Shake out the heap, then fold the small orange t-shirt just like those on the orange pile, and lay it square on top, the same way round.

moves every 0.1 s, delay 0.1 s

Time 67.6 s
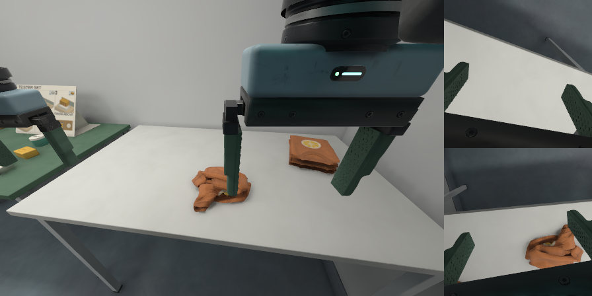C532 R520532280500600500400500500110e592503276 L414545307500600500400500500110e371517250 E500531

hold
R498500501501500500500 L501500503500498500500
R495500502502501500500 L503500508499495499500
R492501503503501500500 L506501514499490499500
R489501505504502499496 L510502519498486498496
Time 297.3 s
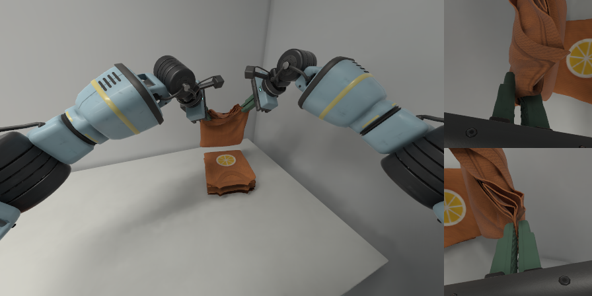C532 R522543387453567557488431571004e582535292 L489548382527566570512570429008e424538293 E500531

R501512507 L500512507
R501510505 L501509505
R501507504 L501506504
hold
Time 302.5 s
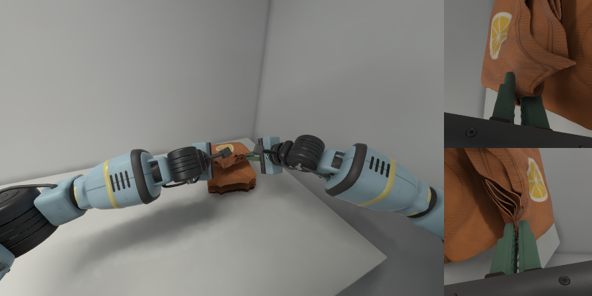C532 R526580365451552569491417556004e613563279 L494582364525552582509583445008e410561289 E500531

R506500511 L506500510 B490507500
R507500511 L507500512 B488507501
R507500512 L507499512 B487507501
R508499512e499494502 L507499512 B487508500
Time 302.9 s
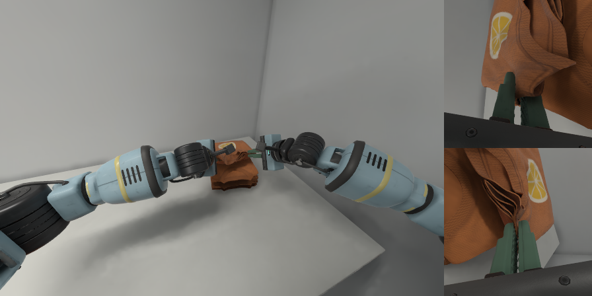C532 R529580370451552570491417555004e612562279 L496582369525552582509583445008e415561291 E500531

R508500513 L508500512 B487508500
R507500514 L507500513 B487508500
R508500513 L508500513 B486508500
R508499513 L507500512 B487507500
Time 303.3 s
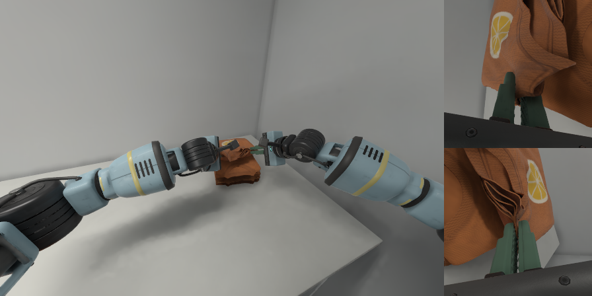C532 R533580376451552570491417555004e611560281 L500582374525552582509583445008e420560292 E500531

R507500512 L507500511 B488507500
R506500511 L506500511 B489507500
R506501510 L506500510 B490506500
R505500509 L505500509 B491505500
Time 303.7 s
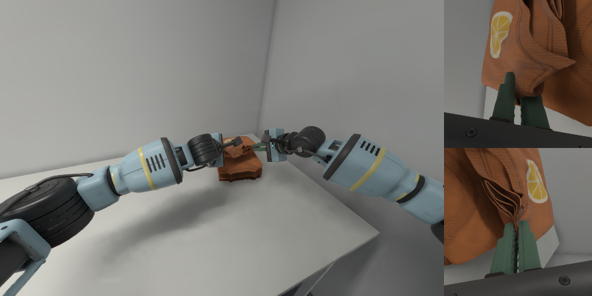C532 R535580381450552570491417555004e609560282 L503582380525552582509583445008e425560293 E500531

R505500507 L505500507 B492504500
R503500506 L503500505 B494503500
R501499504 L502500503 B497502500
R501500502 L501500502
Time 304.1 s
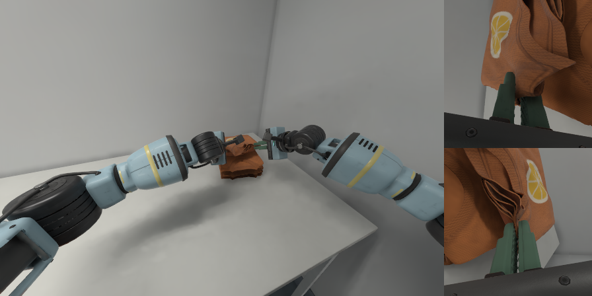C532 R537580384451552570491417555004e608560282 L504582382525552582509583445008e429559294 E500531

hold
hold
hold
R500500499 L500500499
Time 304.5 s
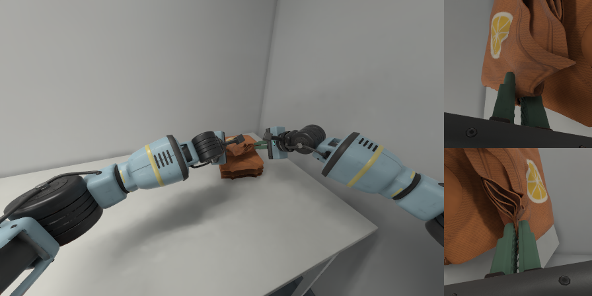C532 R537580384451552570491417555004e608560282 L504582383525552582509583445008e429559294 E500531

R500504496501500500500 L499503497501500500500
R500508493 L499507494
R500509492502500501500 L499508492501500500500
R501508492 L499507492502500501500
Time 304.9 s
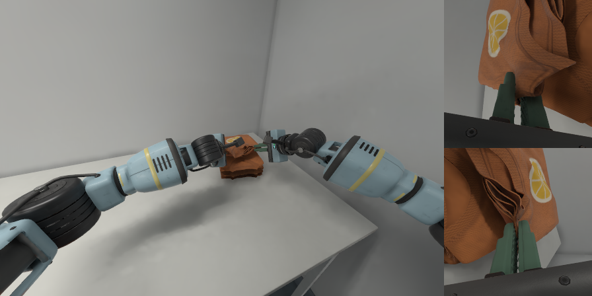C532 R537582382451551570491416554004e609561281 L504583381525551582509584446008e428561293 E500531

R501508492502500501500 L499507493
R500507492 L499506493501500500500
R500506493502500500500 L499506494502499500500
R500506494 L500505494
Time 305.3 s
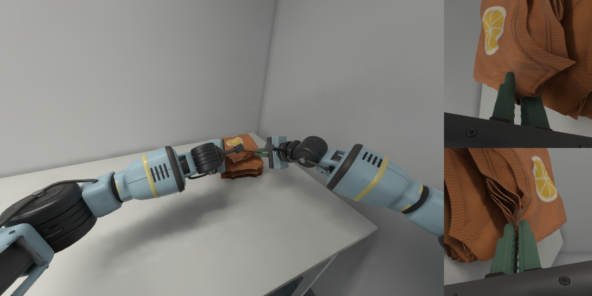C532 R538586378450549572492415552004e612564279 L504586378524549584509585448008e425563293 E500531

R500506494501500500500 L500505494501500501500
R500505494502500501500 L500505495501500501500
R500505495 L500504495502500500500
R501505496501500500500 L501504495
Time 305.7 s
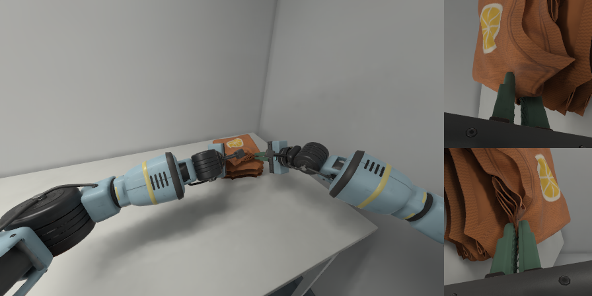C532 R537588376450547573492414550004e614566277 L504588375524547585508586450008e424565292 E500531

R500502497501500500500
L500504499
hold
hold
hold
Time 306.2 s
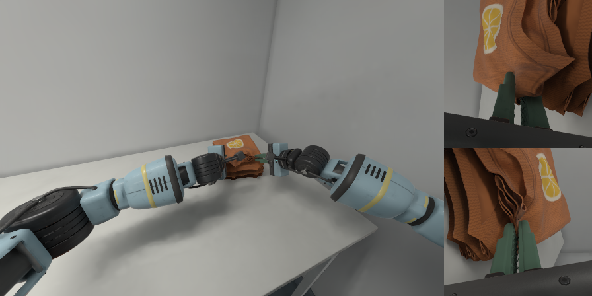C532 R538589375450546573492413549004e615567276 L504588374524546586508587451008e424566292 E500531

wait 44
R500497499 L500498500
R499494497 L499495500
R499495496
R499498496
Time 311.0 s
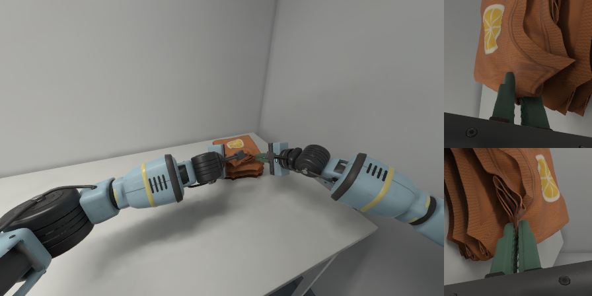C532 R537588374450546573492413549004e615567275 L504587374524546585508587451008e424565292 E500531

R500500496
R501500496
R501501496
R500501496 L499500500
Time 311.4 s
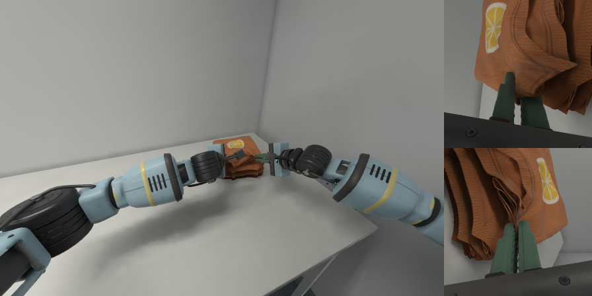C532 R537587372450546573492413549004e616567275 L504587374524546585508586451008e423565292 E500531

hold
R500500499
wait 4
L499501499
L498501499
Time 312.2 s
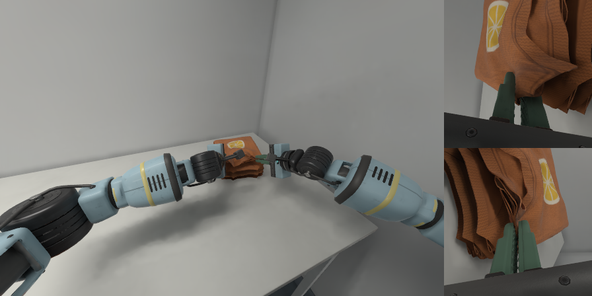C532 R537588371450546573492413549004e617567274 L504587374524546585508587451008e423565292 E500531

hold
L499500500
hold
hold
R499497501500500500510 L500497502500500500505
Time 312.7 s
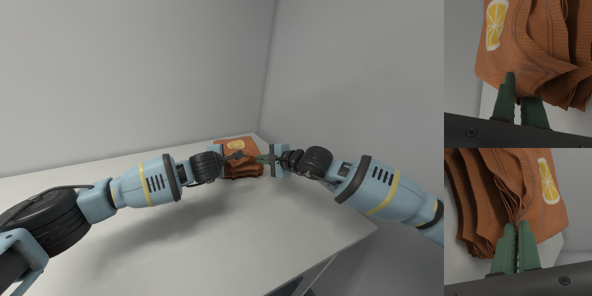C532 R537587371450546573492413549004e617567274 L503587374524546585508587451008e423565292 E500531

R499495503500500500518 L499495503500500500518
R500495503 L500495503
R500497502 L500498501
L500498501
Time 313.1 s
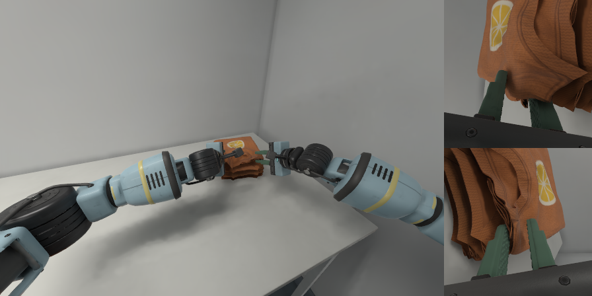C532 R537586372450546573492413549022e616566275 L503586375524546585508587451026e423564292 E500531

R501499500
R502499498 L499499498
R503498497 L499498495
R504498494 L498496492
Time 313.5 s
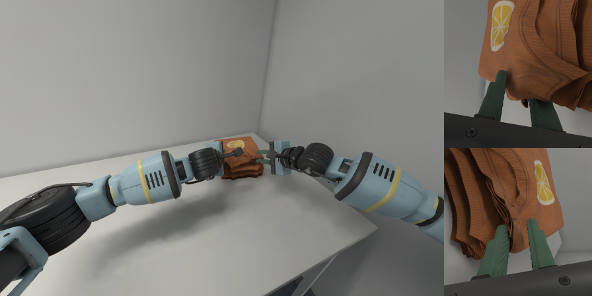C532 R538585372450546573492413549022e616566275 L502585375524546585508587451026e423564292 E500531

R505497492 L497495490
R506496491 L496495488
R506496492 L496495488
R504496493 L497494488
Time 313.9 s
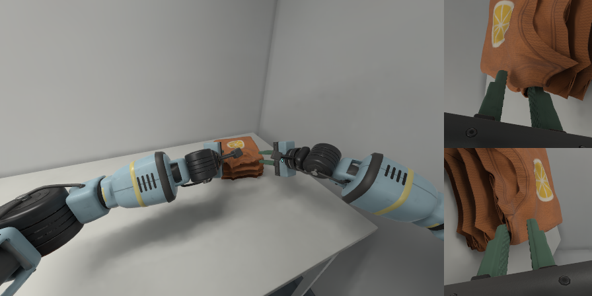C532 R540584368450546573492413549022e619565272 L501583370524546585508587451026e420564291 E500531

R504495494 L497493489
R504495494 L497493488
R504495494 L497492487
R504494495 L496491487
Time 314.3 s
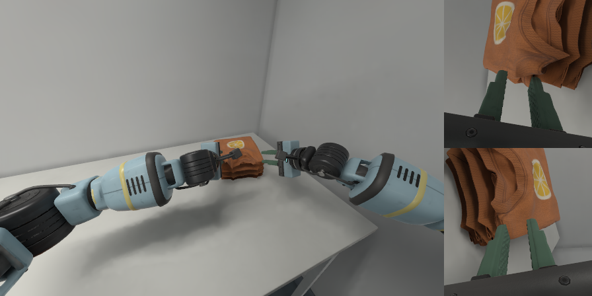C532 R542582366450546573492413549022e622565270 L500580365524546585508587451026e416563291 E500531

R503493496 L496491487
R501496497 L498495492
hold
hold
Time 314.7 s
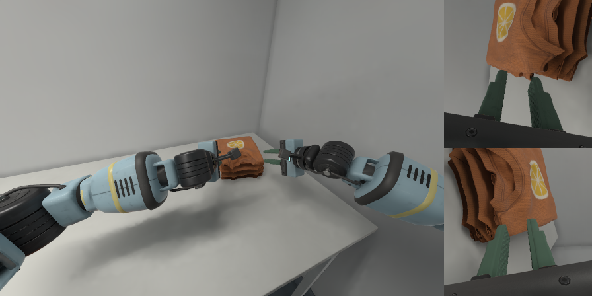C532 R543580364450546573492413549022e623564269 L499577360524546585508587451026e414562290 E500531

hold
hold
R500493499499500500503e501491501 L498495497499500500503
R500485498497500499510e500487503 L497488494497500500508
R500477497495500499500e499483505 L495481491495500499500
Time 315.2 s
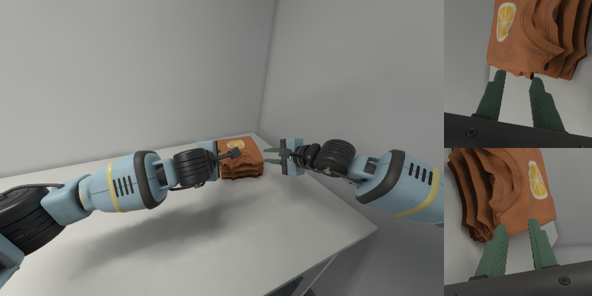C532 R543578364450547573492414550031e623562269 L498576360524547585508586450034e413562290 E500531

R500473497493500499507e497481507 L494477490494500499505
R500470498493500498500 L493474490493500499500e493479500
R499469498493500498505 L492472492493500499505
R499470499493500499500 L492472494493500499500
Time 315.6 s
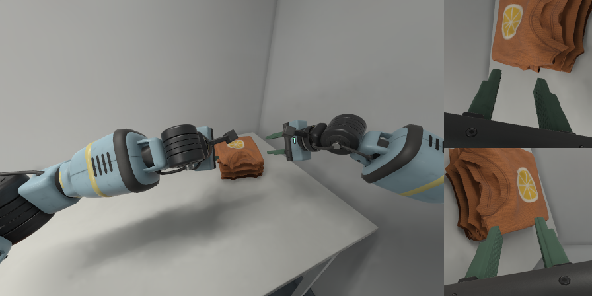C532 R543566363451555568490419558044e622554272 L495565355525554580510581442044e411555290 E500531

R499471501494500499506 L493473497493500499505
R499470503494500499500 L493472499494500499500
R498471505494500499505 L492472500494500499505
R497471507494500499500 L490471502494500499500
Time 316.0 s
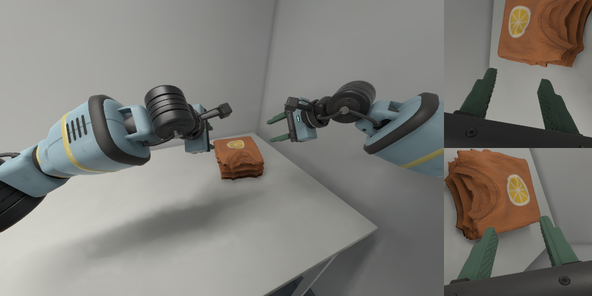C532 R542553364452562562489426566055e618547276 L492553354526561575511575435054e410547290 E500531

R497472508495500499503 L491471503494500499504
R497475508495500499500 L492474504495500499500
R497479508496500500500 L493478505496500499500
R498484506497500500500 L494484505497500500500
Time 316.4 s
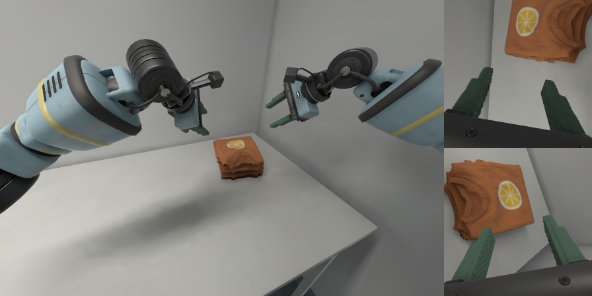C532 R541541367453567557488431572058e611539281 L488542356526567569512569429058e411539290 E500531

R499489504498500499500 L496488504498500500500
R499495502
R500498501500500500503 L499498500
L500500500
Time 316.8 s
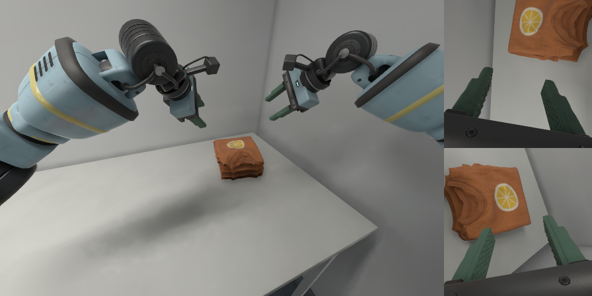C532 R540537368453569555488433573058e606535283 L487537357527569567512567427058e412536290 E500531

hold
hold
hold
hold
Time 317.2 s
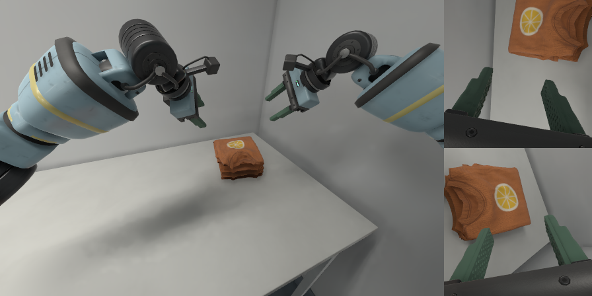C532 R541537369453569555488433573061e606535283 L487537357526569568512567427058e412536290 E500531

hold
hold
hold
hold
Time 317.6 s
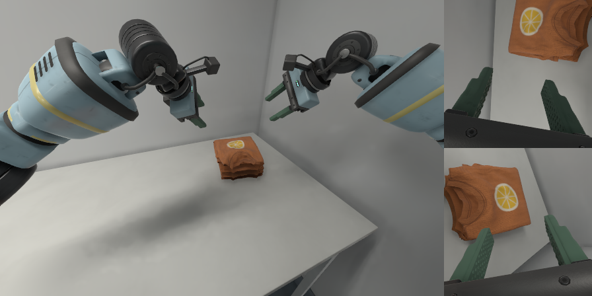C532 R541537369453569555488433573061e606535283 L487537357526569568512567427058e412536290 E500531

done
